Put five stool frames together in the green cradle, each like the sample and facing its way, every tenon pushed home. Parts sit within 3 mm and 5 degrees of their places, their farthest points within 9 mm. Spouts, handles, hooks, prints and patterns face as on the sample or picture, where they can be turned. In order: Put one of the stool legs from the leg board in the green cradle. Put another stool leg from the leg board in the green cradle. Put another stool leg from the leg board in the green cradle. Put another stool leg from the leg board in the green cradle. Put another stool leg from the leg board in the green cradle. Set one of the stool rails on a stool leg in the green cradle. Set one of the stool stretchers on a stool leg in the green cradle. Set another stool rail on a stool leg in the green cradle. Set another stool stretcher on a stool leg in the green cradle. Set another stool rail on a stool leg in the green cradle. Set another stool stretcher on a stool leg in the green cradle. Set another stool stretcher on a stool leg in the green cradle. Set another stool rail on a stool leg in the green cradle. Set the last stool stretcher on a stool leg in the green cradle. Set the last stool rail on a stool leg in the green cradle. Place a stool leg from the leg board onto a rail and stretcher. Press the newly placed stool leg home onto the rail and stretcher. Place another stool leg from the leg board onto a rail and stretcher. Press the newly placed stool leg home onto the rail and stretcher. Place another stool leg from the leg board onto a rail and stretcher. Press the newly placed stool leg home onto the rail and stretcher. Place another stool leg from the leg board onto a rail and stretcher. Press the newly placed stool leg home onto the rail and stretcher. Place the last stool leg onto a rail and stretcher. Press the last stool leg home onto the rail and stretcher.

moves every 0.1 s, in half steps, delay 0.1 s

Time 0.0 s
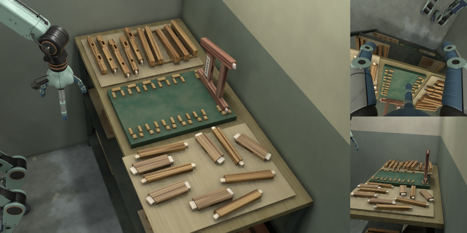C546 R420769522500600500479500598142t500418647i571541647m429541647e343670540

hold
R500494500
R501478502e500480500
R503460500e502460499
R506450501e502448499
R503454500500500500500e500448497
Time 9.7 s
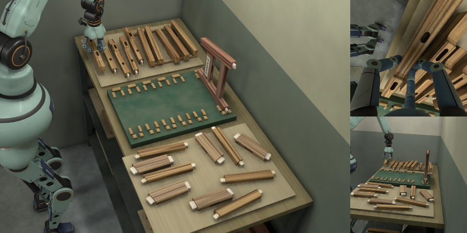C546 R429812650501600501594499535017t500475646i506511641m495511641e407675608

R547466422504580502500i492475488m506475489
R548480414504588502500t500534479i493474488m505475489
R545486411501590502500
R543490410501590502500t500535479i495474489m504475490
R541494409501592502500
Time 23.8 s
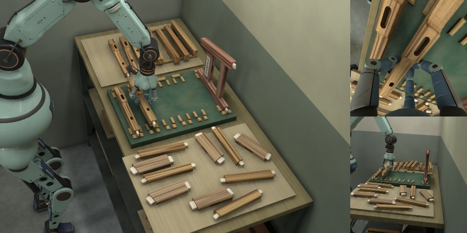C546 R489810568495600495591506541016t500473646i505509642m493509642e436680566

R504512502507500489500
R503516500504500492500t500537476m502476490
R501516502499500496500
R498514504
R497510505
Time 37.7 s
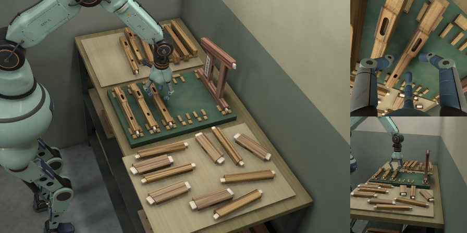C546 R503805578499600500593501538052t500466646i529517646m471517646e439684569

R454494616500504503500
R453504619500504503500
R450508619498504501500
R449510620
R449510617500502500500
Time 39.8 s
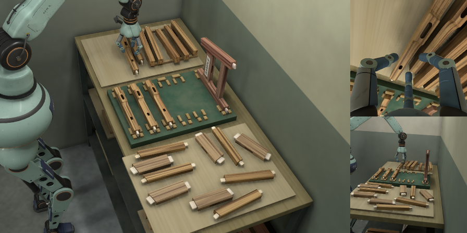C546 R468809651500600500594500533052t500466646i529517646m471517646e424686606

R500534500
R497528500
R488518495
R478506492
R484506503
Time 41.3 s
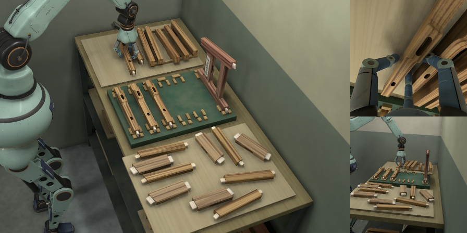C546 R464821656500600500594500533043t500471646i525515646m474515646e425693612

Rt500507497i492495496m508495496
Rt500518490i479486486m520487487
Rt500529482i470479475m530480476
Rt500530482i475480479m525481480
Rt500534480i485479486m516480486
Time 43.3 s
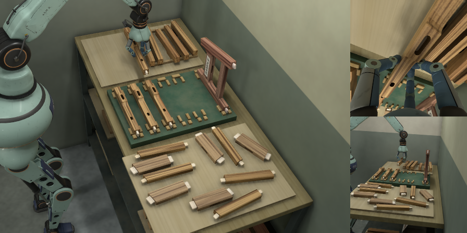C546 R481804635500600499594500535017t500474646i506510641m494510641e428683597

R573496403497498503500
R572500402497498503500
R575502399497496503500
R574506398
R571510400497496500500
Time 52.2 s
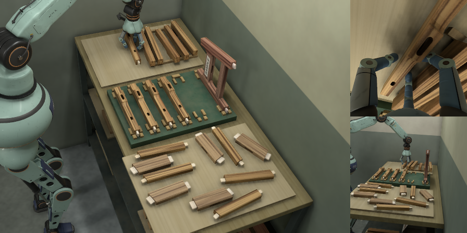C546 R469821675500600500594500535051t500466646i529517646m471517646e426704620

hold
Rt500511500i491494500m509494500
hold
Rt500512500i490494500m510494500
Rt500504498i495497498m505497498
Rt500515492i482488489m518489489
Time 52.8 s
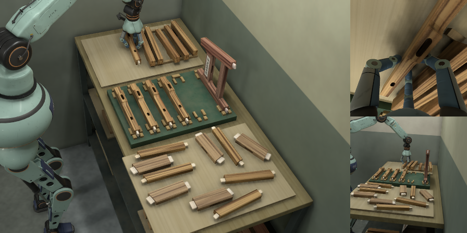C546 R469821675500600500594500535035t500474647i522514647m479513647e425705620

Rt500526485i471480478m529481478
Rt500530483i472480478m528480478
Rt500532482i477481481m523481481
Ri481482484m518482484
Rt500532483
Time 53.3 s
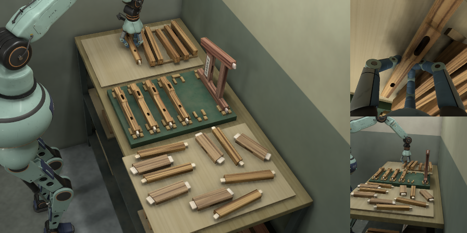C546 R469821675500600500594500535017t500475646i506511639m495511639e425705620

hold
R500488500t500531483
R500470500
R506454492
R518446478500502500500
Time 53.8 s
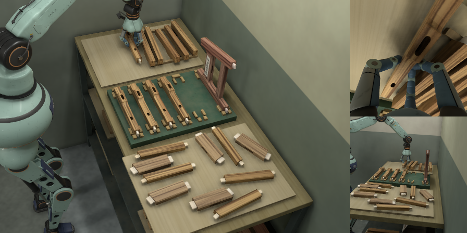C546 R469818675500600500594500535017t500476646i506512640m495512640e425703620

R535448455498502501500
R554458427497500503500
R568468410495498504500
R577474402494498505500
R579482401494500505500
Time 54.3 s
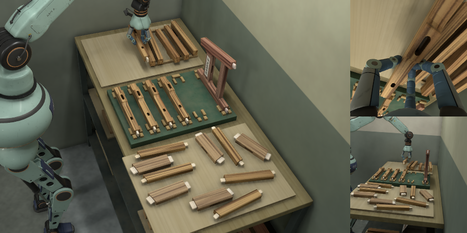C546 R480806660499600499594502535017t500476646i506512640m495512640e428695610

R577488402495500504500
R578490399495498504500
R578492399495498504500
R578494399
R577498402498498501500
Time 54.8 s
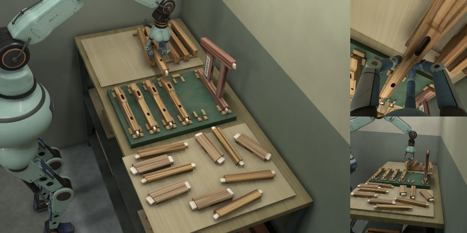C546 R501802633494600494593507536017t500476646i506512640m495512640e439697597

R576502401
R576504401498498501500
R576506401500496500500
R577512402502496499500
R571516407
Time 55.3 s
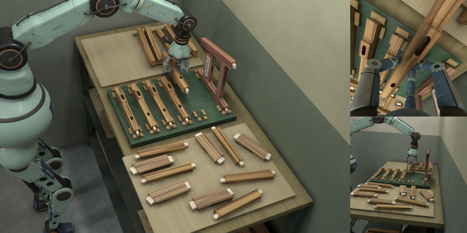C546 R522803606493600494592509538017t500476646i506512640m495512640e450707584

R560520422499498496500
R542524444501500494500
R524526470
R511520488
hold
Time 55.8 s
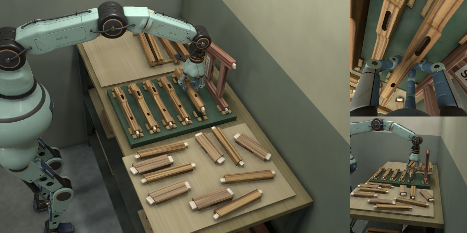C546 R537809588495600495592506539017t500476646i506512640m495512640e458721575

hold
hold
hold
hold
R500506500502500499500
R497514500503500495500
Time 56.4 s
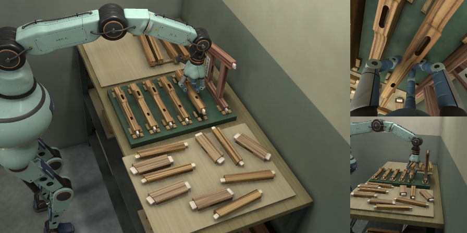C546 R537810588495600495592506539017t500476646i506512640m495512640e458722575

R497518500
R498516501
R498516504
R499510506
R498508504501500502500
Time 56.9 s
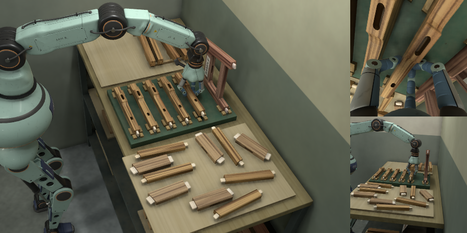C546 R537815588498600497592503539017t500476646i506512640m495512640e458721575

R498508501504500502500
R500508497506500501500
R500508497504500502500
hold
hold
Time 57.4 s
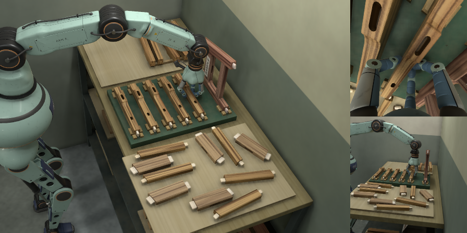C546 R536817588497600499592503539017t500476646i506512640m495512640e458723574

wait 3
R500502500t500517493i490490493m510490493
R500502503t500501500i499500500m501500500
Rt500498500i502501500m498501500
Rt500496500i503502500m497502500
R500502500t500491500i512504502m488504502
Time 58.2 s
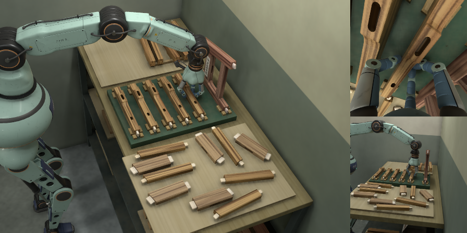C546 R536817589496600500592504539022t500473646i507513641m493513641e459724574

Rt500490500i517506504m483506504
Rt500495500i517503505m483503505
Rt500500501i512501503m488501503
Rt500502500i507499502m493499502
hold
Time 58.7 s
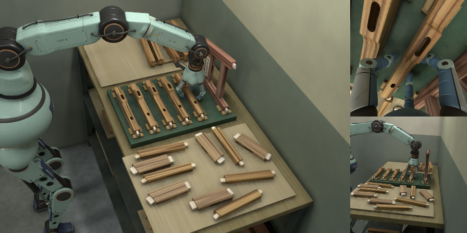C546 R536817589496600500592504539048t500466647i526517646m474517645e459724574

R500496500t500495500i507503501m493503501
R499478498t500482500i517509500m483509501
R496456501500496500500
R488434507502478499500i511506500
R480424519503456497500
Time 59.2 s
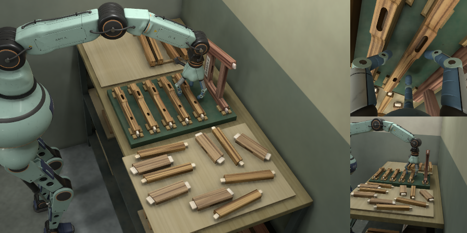C546 R536811589496600500591503542081t500451647i542524647m458524647e458720574

R470438535502432499500
R463462549500418500500
R460478559501412502500
R457488561501412502500
R456496563501410502500
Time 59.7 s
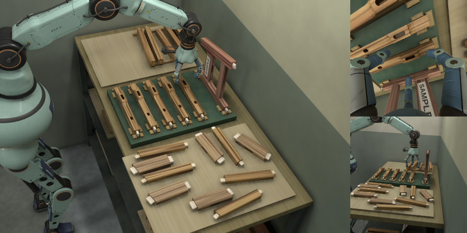C546 R527799601497600499543502590086t500449647i544525647m456525647e451704579

R456500563501410502500
R456502563501408502500
R456504563501410502500
R454504561503410503500
R454504561504410502500
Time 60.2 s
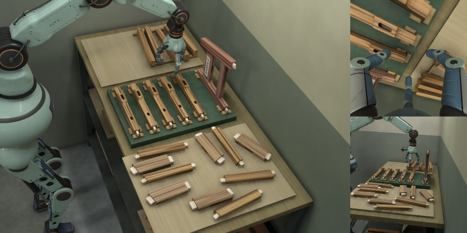C546 R514799618497600498461501592086t500449647i544525647m456525647e444698587

R456502563503410500500
R454502561502412499500
R453504560503410500500
R453502560503408500500
R454500561503410497500
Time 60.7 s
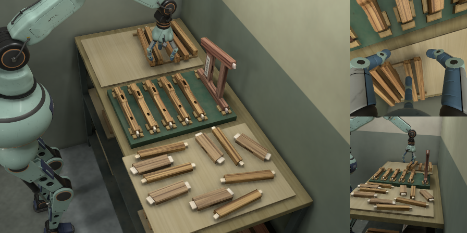C546 R502800634498600499405499532086t500449647i544525647m456525647e438694595

R453498560503412497500
R455498555502422499500
R460500549502434499500
R470508535503456500500
R479516522501476502500
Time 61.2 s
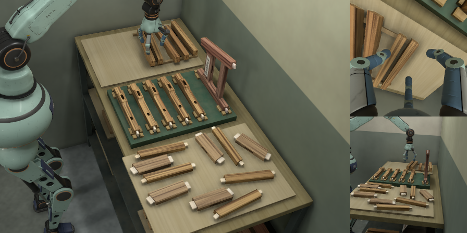C546 R490800649501600500408501462086t500449647i544525647m456525647e432691602

R490512510498490501500
R498504504
hold
hold
hold
B500498500
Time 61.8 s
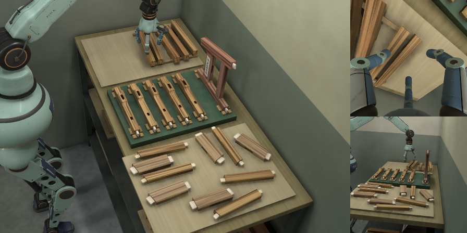C546 R488802651500600500411500455086t500449647i544525647m456525647e431692604

B500495500
B500493500
B501491500
B501489500
B501486500
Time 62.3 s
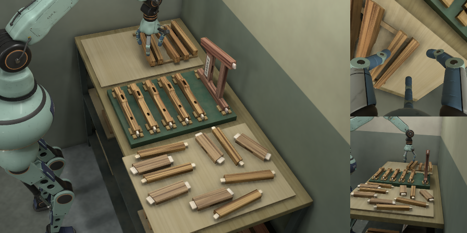C546 R490802648500600500410500456086t500449647i544525647m456525647e432692602

B500484500
B500482500
B501480500
B501477500
B501476500
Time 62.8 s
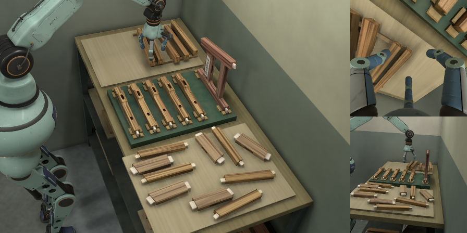C546 R494802639500600499410500456086t500449647i544525647m456525647e436692594

B501474500
B501472500
B501471500
B502469500
B502468500
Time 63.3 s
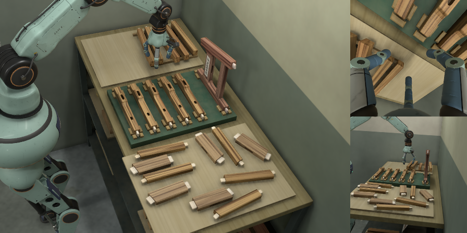C546 R500802625500600500410500456086t500449647i544525647m456525647e442692580

B501467500
B501465500
B501464500
B502463500
B502462500
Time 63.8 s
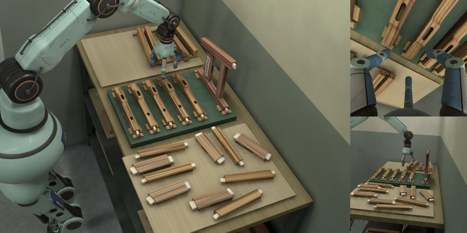C546 R508802608500600500410500456086t500449647i544525647m456525647e450692564

B502461500
B501460500
B501460500
B502459500
B502460500
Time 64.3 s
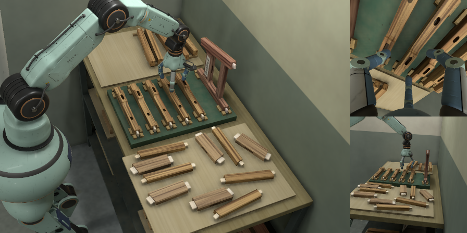C546 R517802589500600500410500456086t500449647i544525647m456525647e459692545

B502459500
B502459500
B502459500
B501460500
B501460500
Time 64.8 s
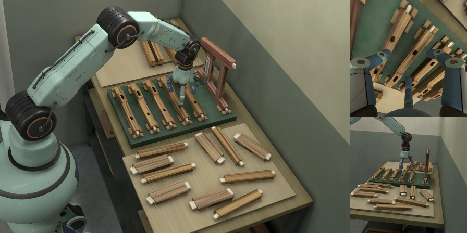C546 R527802569500600500410500456086t500449647i544525647m456525647e469692525

B502461500
B502462500
B502463500
B501464500
B501465500
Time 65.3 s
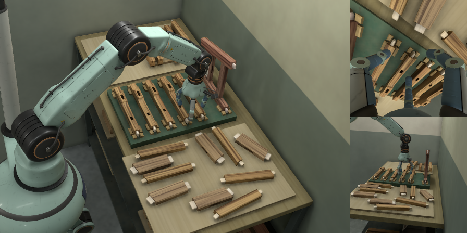C546 R536802550500600500410500456086t500449647i544525647m456525647e478692506

B501466499
B501467499
B502469500
B502470501
B501471500
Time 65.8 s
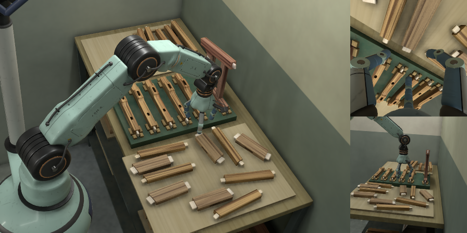C546 R544802534500600500410500456086t500449647i544525647m456525647e486692489

B501473500
B501475500
B501478500
B501480500
B501482500
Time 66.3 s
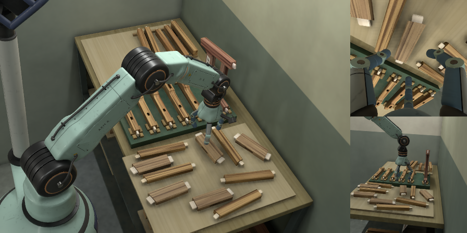C546 R549802522500600500410500456086t500449647i544525647m456525647e492692476

B500483500
B500485500
B501488500
B501491500
B500493500
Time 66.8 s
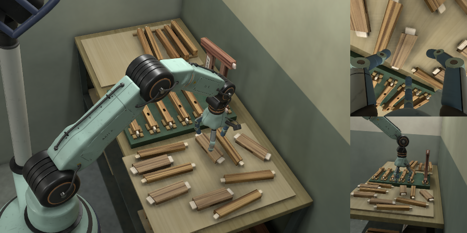C546 R553802514500600500410500456086t500449647i544525647m456525647e495692469

B500495500
B500497500
hold
hold
hold
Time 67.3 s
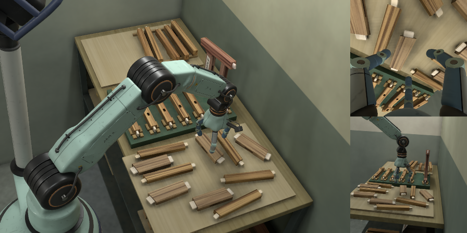C546 R554802513500600500410500456086t500449647i544525647m456525647e496692467

hold
hold
R496522508
R491548518500498500500
R489568522500496500500
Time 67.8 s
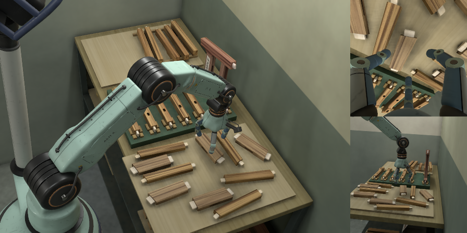C546 R553805514500600499410500455086t500449647i544525647m456525647e497693467

R489572522
R493566516502498499500
R496554511
R498532504
hold
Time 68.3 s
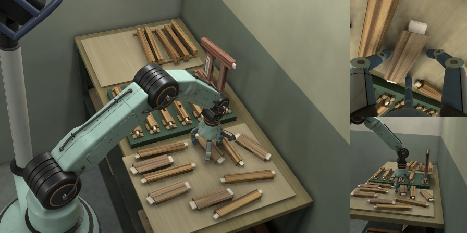C546 R551822518500600500411500454086t500449647i544525647m456525647e500704473

hold
Rt500506500i495497500m505497500
Rt500512500i490494500m510494500
Rt500512500i490494500m510494500
Rt500499500i490494500m511494500
Ri489494500m511494500
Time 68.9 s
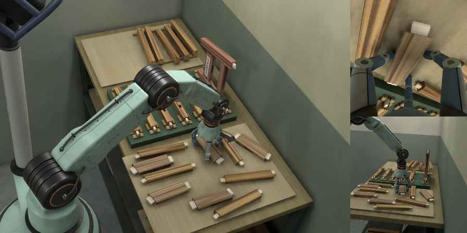C546 R551822518500600500411500454069t500458647i537521647m463522647e500704473

Rt500508498i494496498m506496498
Rt500524494i480488491m520488491
Rt500536488i469482481m531481481
Rt500536486i468478479m532478479
Rt500539485i478477485m521478486
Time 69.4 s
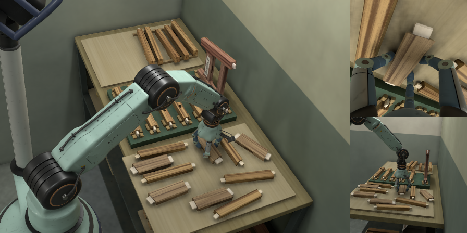C546 R551822518500600500411500454045t500459646i518517642m482517642e500704473

Rt500538485i485481489m515481489
Rm512482491
hold
R500496500
R500476500
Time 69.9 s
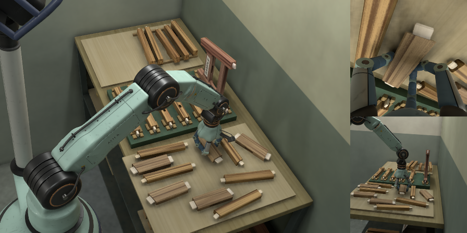C546 R551822518500600500411500454035t500459646i507517639m493517639e500704473

R499454506497496497500
R496432532490480482500
R492420559482462466500
R487422581476448452500
R483428595474438444500
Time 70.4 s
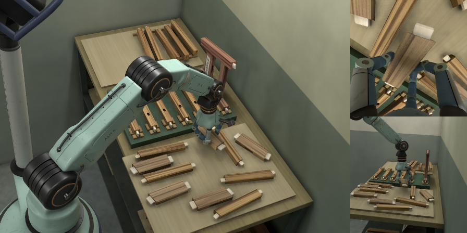C546 R551809524514599494420508441035t500459646i507517639m493517639e493697476

R479432603477434438500
R476438608479434437500
R474446613479436437500
R469454614480438436500
R466460616479442431500
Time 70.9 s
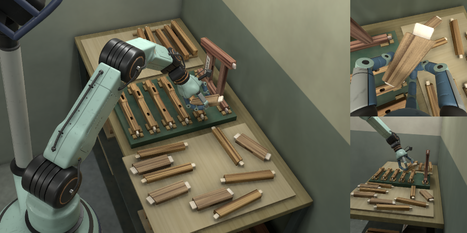C546 R546791552566575499475521405035t500459646i507517639m493517639e474693488

R463468619483446426500
R460478618490450422500
R458488618497450424500
R457502605504452439500
R462516589507458455500
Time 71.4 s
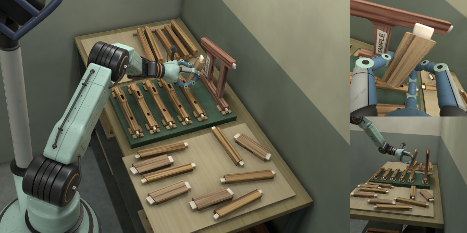C546 R537781584592521533533505406035t500459646i506517639m493517639e464708501

R477526553505474475500
R489532525504488489500
R498522507502494496500
hold
hold
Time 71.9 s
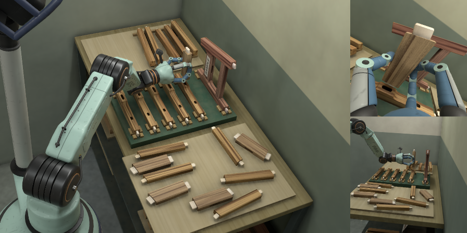C546 R531786598585500552552500415035t500459646i506517639m493517639e463722506

hold
hold
R500510500498502501500
R499520498
R499520498500502503500
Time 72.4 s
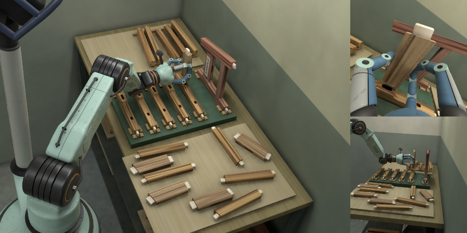C546 R531787597585501552552499415035t500459646i506517639m493517639e464723506

R500514500
R500512500500500500500
R500512500
R500508500
hold
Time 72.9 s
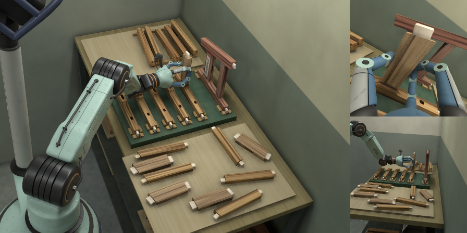C546 R531791597586501552552500414035t500460646i507517639m494517639e463726507

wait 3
R500510497
R500518497502502499500
R500524497
R502526499
R502526499
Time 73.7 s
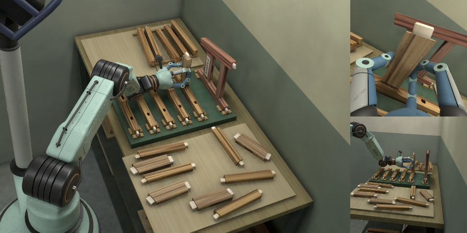C546 R530793597586500551551501414035t500459646i507517639m494517639e463729507

R502526499
R502520499
R500516497497500500500
hold
R502516499
